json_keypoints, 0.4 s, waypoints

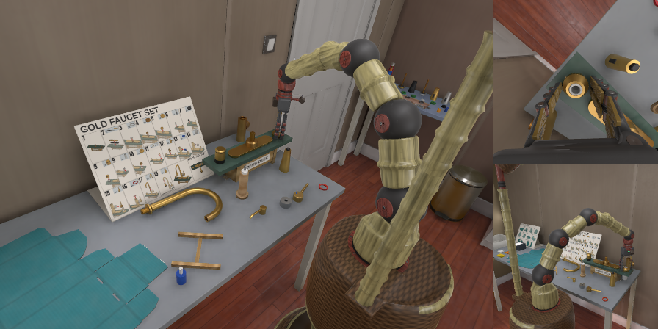R 687 -237 129, 0 -1 -100, -74 67 0, 62. Base. Camera -116 774 818, 57 -59 -57, -67 -74 9
{"arm": {"points": [687.1, -235.8, 249.3, 717.5, -264.2, 129.5, 656.9, -208.9, 129.1]}, "base": [0.0, 0.0, 0.000]}

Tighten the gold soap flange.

{"arm": {"points": [687.1, -236.1, 249.1, 720.2, -247.3, 129.1, 653.3, -226.0, 129.2]}, "base": [0.0, -0.2, 0.000]}
